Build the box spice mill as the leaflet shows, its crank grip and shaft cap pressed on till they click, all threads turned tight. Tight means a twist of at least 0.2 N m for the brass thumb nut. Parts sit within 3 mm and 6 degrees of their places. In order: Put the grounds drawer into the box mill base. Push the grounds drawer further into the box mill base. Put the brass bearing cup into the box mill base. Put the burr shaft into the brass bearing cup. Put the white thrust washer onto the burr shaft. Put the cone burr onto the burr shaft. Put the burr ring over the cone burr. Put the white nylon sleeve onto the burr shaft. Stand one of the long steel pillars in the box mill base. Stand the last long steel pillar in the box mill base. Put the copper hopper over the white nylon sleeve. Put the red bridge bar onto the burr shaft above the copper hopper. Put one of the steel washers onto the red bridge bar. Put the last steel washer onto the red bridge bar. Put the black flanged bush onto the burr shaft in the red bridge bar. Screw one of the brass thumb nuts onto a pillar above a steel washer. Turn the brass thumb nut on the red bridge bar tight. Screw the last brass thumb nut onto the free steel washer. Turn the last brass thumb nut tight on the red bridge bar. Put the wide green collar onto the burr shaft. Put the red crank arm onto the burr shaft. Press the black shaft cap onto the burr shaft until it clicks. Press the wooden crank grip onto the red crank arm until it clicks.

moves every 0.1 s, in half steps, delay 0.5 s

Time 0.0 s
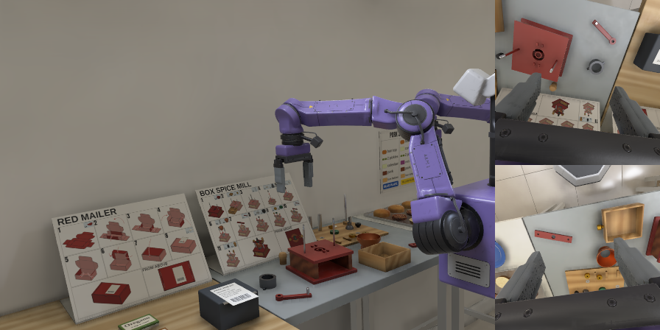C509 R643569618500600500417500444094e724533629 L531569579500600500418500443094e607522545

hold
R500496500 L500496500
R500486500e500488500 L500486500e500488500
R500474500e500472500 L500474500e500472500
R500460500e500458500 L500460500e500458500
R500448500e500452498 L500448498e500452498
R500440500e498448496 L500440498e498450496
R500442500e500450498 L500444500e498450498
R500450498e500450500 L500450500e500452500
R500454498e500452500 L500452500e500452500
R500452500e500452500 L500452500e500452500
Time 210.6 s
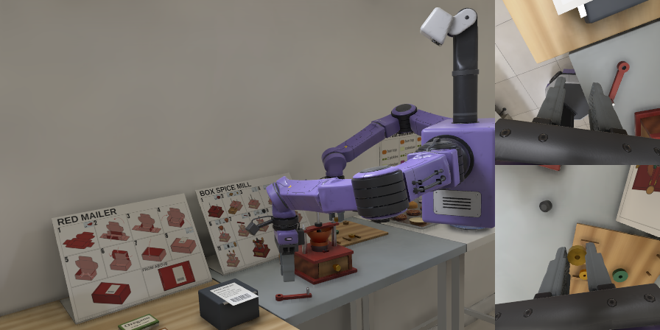C509 R572615650501600500417501556025e645529677 L519617530500600500494500600034e559548458

R444468415500420500500
R444466409500420500500
R442464405498422500500
R442464403498426500500
R444464401498432502500
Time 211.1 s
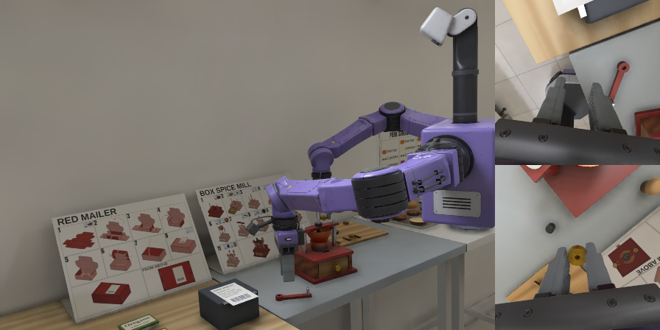C509 R558608633501600501400501495025e630526666 L519617530500600500494500600034e559548458

R448466407500444502500
R457470417500456502500
R473480446500474502500
R488492476500488502500
hold
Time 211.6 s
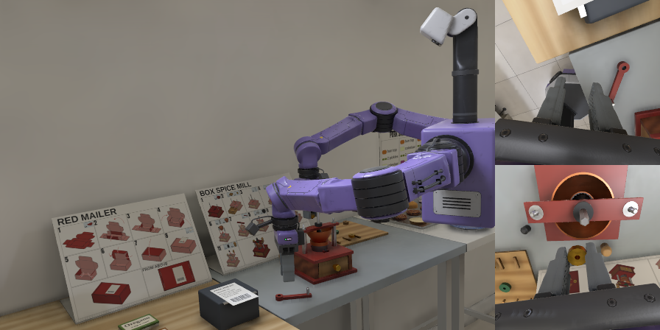C509 R545600612501600500422501437025e616525650 L519617530500600500494500600034e559548458

hold
hold
hold
L500500498
R502500500
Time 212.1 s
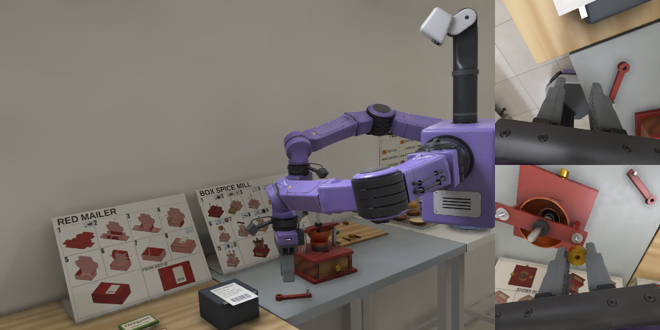C509 R536594595500600501446501416025e609526634 L519617530500600500494500600034e559548458

R504504500
R504508500
R504512498
R504512498
R504512496
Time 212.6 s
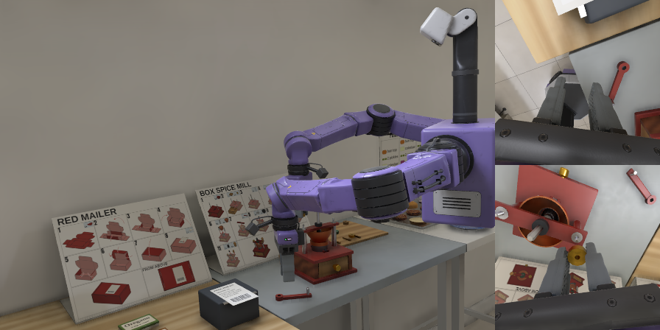C509 R536594596500600501446501416025e609526634 L519617530500600500494500600034e559548458

R504510498
R504510498
R504510500
R502510500
R500508500
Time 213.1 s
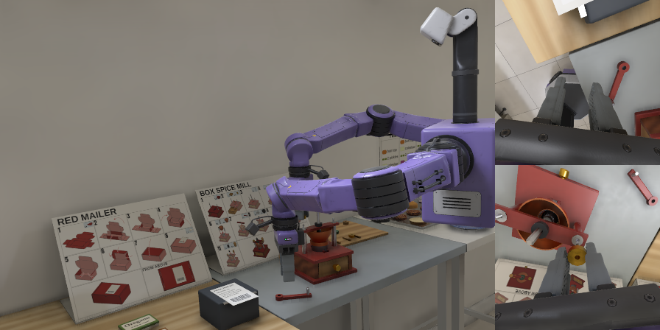C509 R537596595500600501446501416025e609526635 L519617530500600500494500600034e559548458

R500506500
R500506500
R500506500
R500506500
R500506500
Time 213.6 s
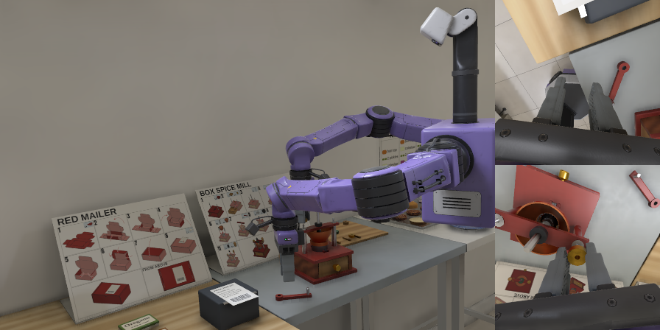C509 R537599595500600501446501416025e609528635 L519617530500600500494500600034e559548458

R502506500
R502508500
R500508502
R500508502
R500506500
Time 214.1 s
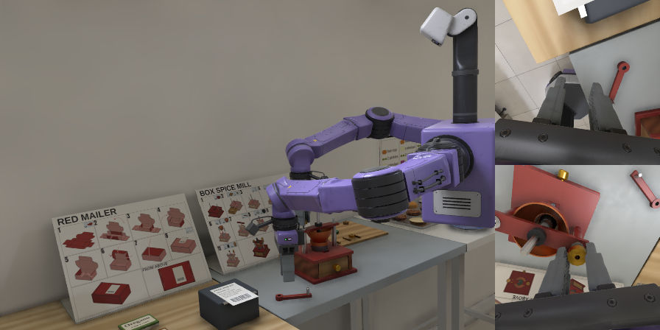C509 R537600595500600501446501416025e609528635 L519617530500600500494500600034e559548458

hold
hold
hold
R500502500500544500500
R500502500500590500500
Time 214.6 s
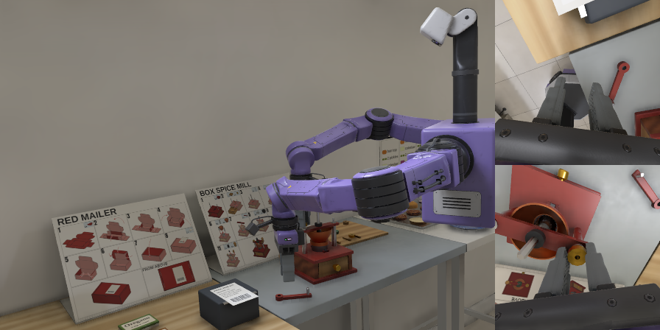C509 R537602595500600501446501416025e608529635 L519617530500600500494500600034e559548458

R500502500500620500500
R500502500500624500500
R500502500500626500500
R500502500500626500500
R500500500500626500500
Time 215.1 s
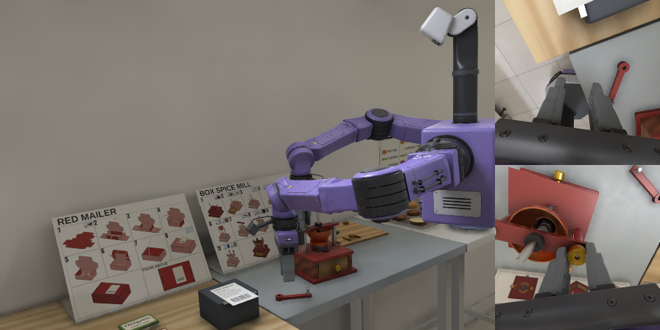C509 R537602595500600501434501425025e608530635 L519617530500600500494500600034e559548458

R500500500500626500500
R500500500500626500500
R498500500500624500500
R498500500500624500500
R498500500500624500500
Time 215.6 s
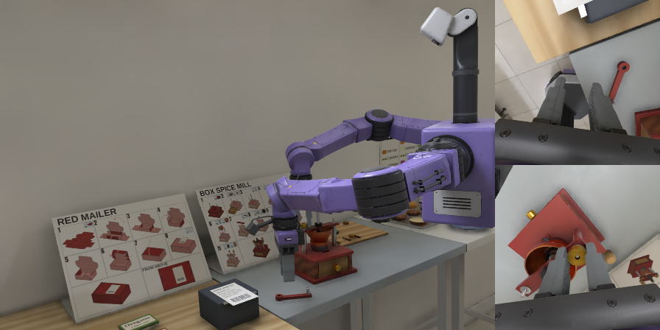C509 R537602595501600500401501515025e608530636 L519617530500600500494500600034e559548458

R498500500500626500500e500496498
R498500500500626500500
R498500500500626500500
R498500500500624500500
R498500500500624500500
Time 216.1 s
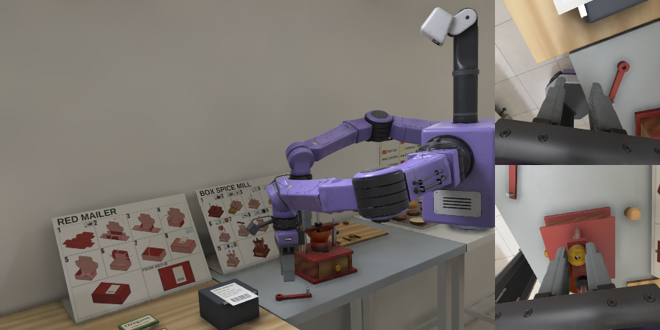C509 R537602595501600500460501592025e608531636 L519617530500600500494500600034e559548458

R498500500500624500500
R498500500500626500500
R498500500500626498500
R498500500500624498500
R498500500500624498500
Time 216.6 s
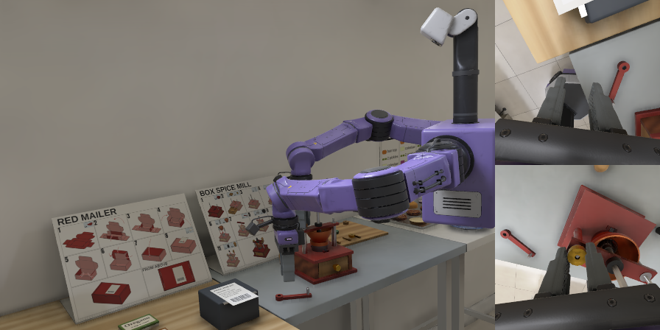C509 R537602595500600499556501583025e608531636 L519617530500600500494500600034e559548458

R498500500500624498500
R500500500500626498500
R500500500500626498500
R500500500500618498500e500496496
R500500500500580498500
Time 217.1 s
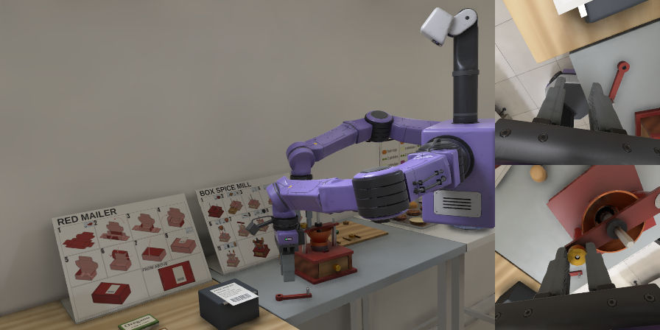C509 R537603595500600499600500497025e608531637 L519617530500600500494500600034e559548458

hold
hold
R500500500500502500500
hold
hold
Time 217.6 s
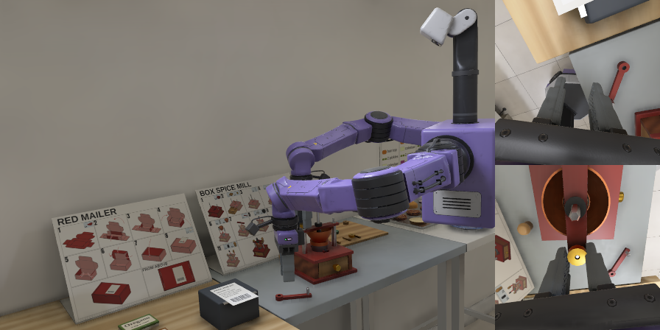C509 R537603595500600500553500415025e608532637 L519617530500600500494500600034e559548458

R500500500500454500510
R500500500500410500508
R500500500500380500500
R500500500500376500500
R500500500500376500500
R500500500500376500500
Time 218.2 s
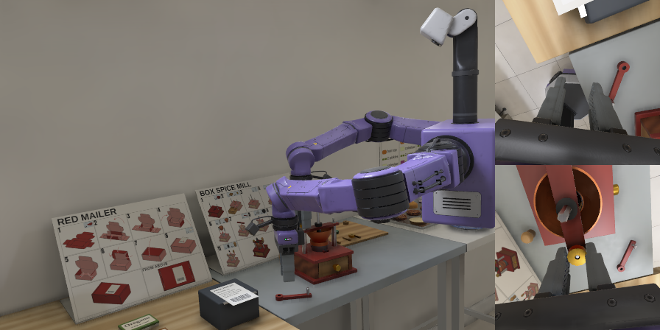C509 R537603595500600500546500411025e608531636 L519617530500600500494500600034e559548458

R500500500500376500500
R500500500500376500500
R500498502500376500500
R502498502500374500500
R502500500500374500500
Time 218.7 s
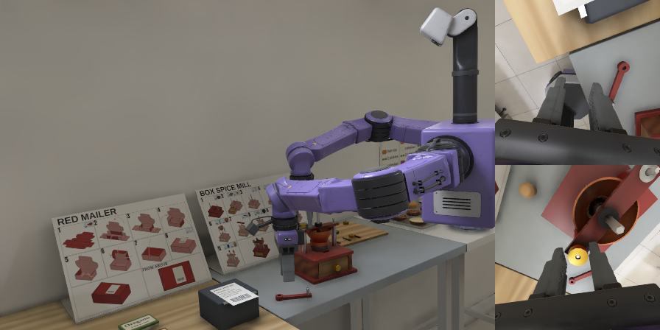C509 R537603595500600500599500485033e608531636 L519617530500600500494500600034e559548458

R500500500498376500500
R500500500498376500500
R500500500500376500500
R500500500500376500500
R500500500500376500500
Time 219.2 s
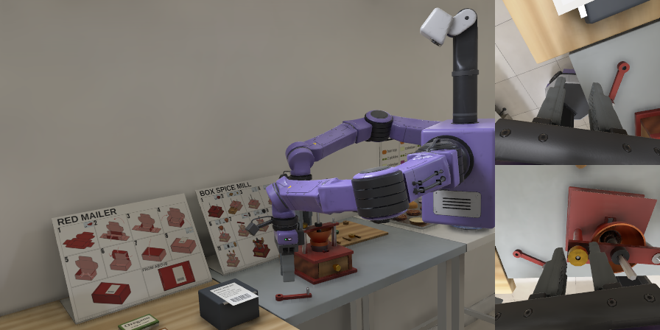C509 R537602595500600500565500576033e608531636 L519617530500600500494500600034e559548458

R500498500498376500500
R500500500500374500500
R500500500500374502500
R500500500500376502500
R502498502498376500500
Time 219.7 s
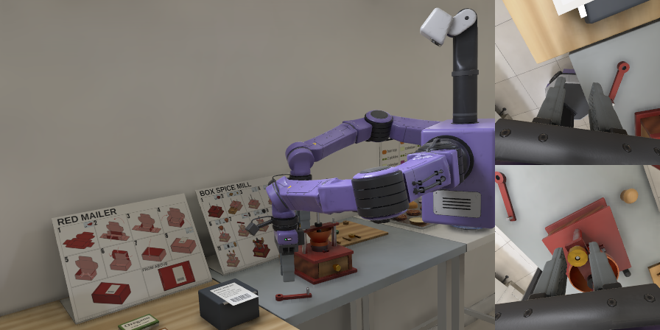C509 R537603595500600500471500596033e608531636 L519617530500600500494500600034e559548458

R500498502500376500500
R500500500500376500500
R500500500500376500500
R500500500500376500500
R500500500500374500500e500492496
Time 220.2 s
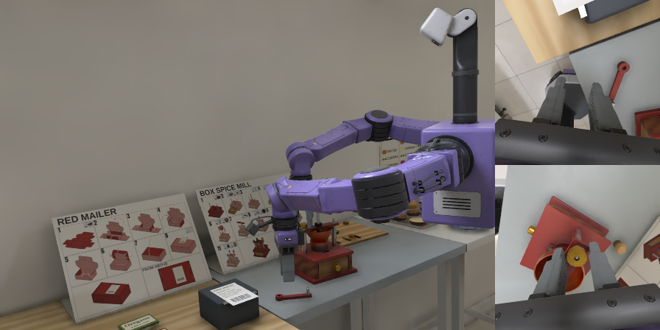C509 R537603595500600500404500527033e608531636 L519617530500600500494500600034e559548458

R500500500500374500500
R502500500500382500500
R502500500500420500500
hold
hold
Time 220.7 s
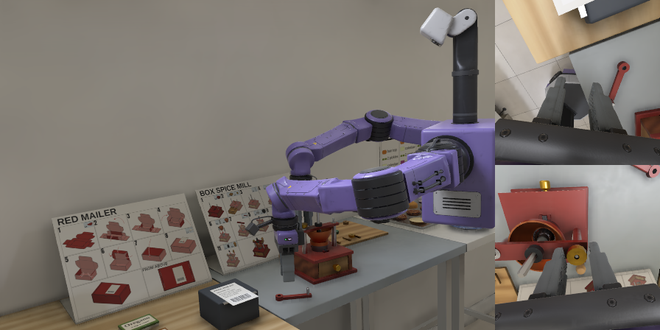C509 R537603595500600500425500433033e608531636 L519617530500600500494500600034e559548458

hold
R500500500500500500467
hold
R500500500
hold
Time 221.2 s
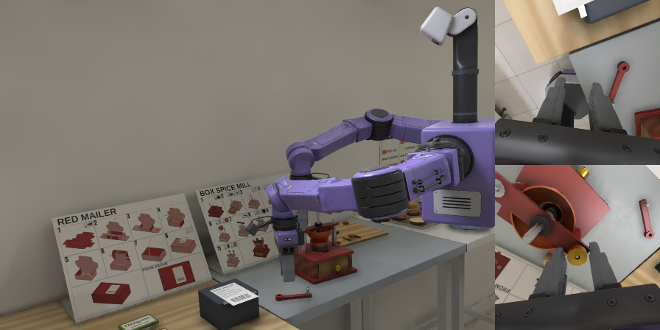C509 R537603595500600500482500402033e608530636 L519617530500600500494500600034e559548458

R500500500500508500500
R500500500500544500500
R500500500500588500500
R500500500500616500500
R500500500500624500500
R500500500500624500500
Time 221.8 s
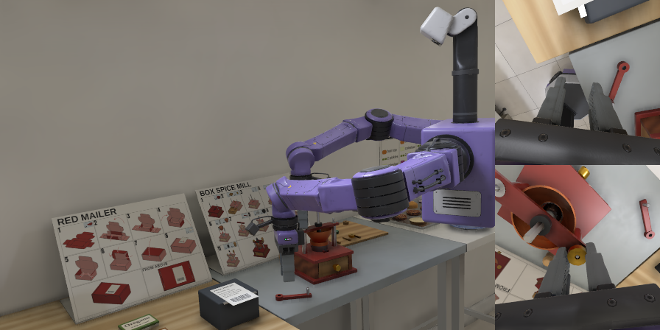C509 R537603595500600500482500402025e608530636 L519617530500600500494500600034e559548458

R500500500500624500500
R500500500500624500500
R500500500500624500500
R500500500500624500500
R498500500500624500500e498498494
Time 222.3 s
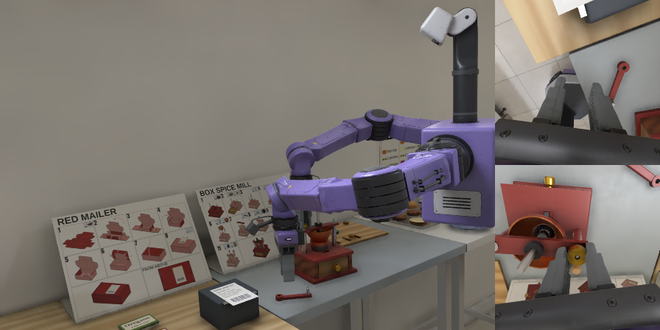C509 R537603595500600500420500440025e608530636 L519617530500600500494500600034e559548458

R498500500500626500500
R498500500500626500500
R498500500500626500500
R498500500500624500500
R498500500500624500500
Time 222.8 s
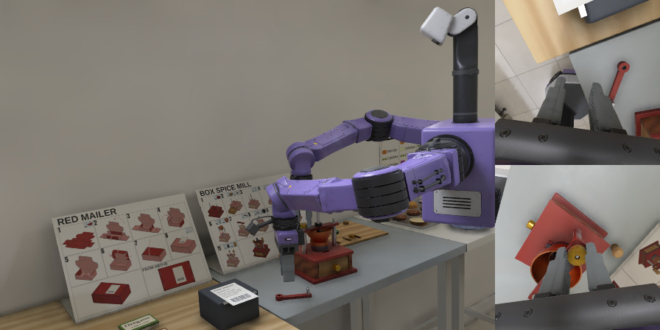C509 R537603595500600500406500535025e608531636 L519617530500600500494500600034e559548458

R498500500500624500500
R498500500500624500500
R498500500500624500500
R498500500500626500500
R498500502500626500500e500496498
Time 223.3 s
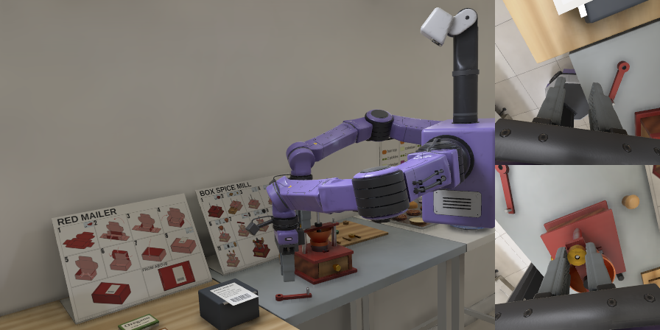C509 R537603595500600500480500598025e608531636 L519617530500600500494500600034e559548458

R498500502500626500500
R498500502500624500500
R498500502500624500500
R498500502500624500500
R498500502500626500500
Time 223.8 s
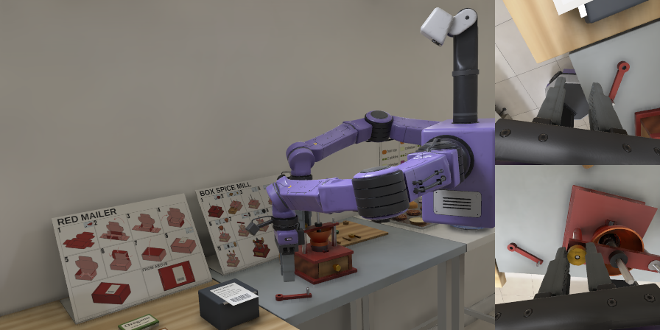C509 R537603595500600500572500569025e608531636 L519617530500600500494500600034e559548458

R498500502500626500500
R500500502500624500500
R500500502500616500500
R500500502500580500500
R500500502500538500500
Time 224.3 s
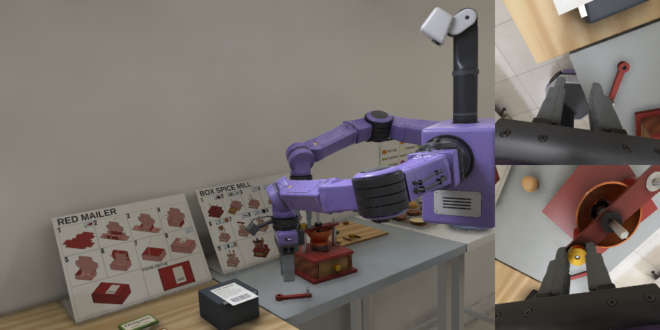C509 R537603595500600500597500477025e608531636 L519617530500600500494500600034e559548458

R500500502500510500500
hold
hold
R500500502500456500510
R500500502500410500508
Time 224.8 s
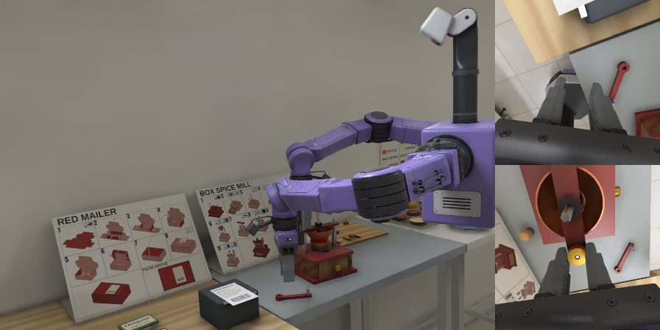C509 R537603595500600500547500412025e608532637 L519617530500600500494500600034e559548458

R500500500500380500500
R500500500500376500500
R500500498500376500500
R500500500500376500500
R502500500500374500500
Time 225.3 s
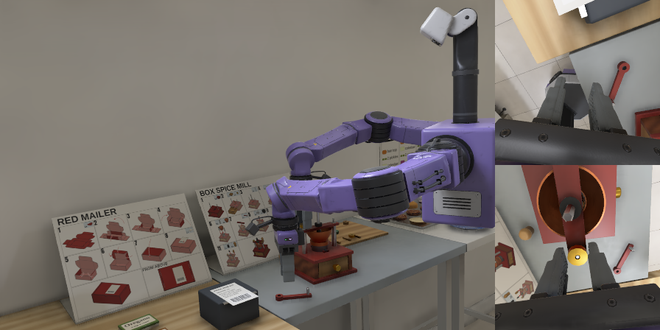C509 R537603595500600500559500419035e608532637 L519617530500600500494500600034e559548458

R500500500500374500500
R500498500500376500500
R500498500500376500500
R502500500500376502500
R502500500498376500500
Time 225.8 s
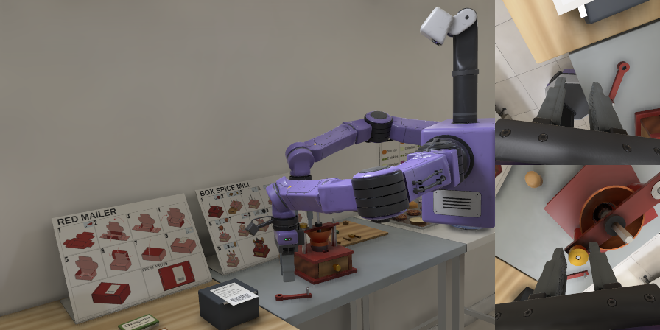C509 R537603595500600500600500505033e608532636 L519617530500600500494500600034e559548458

R500500502498376500500
R500500502500376500500
R500500500500374500500
R500500500500374500500
R500500500498376500500
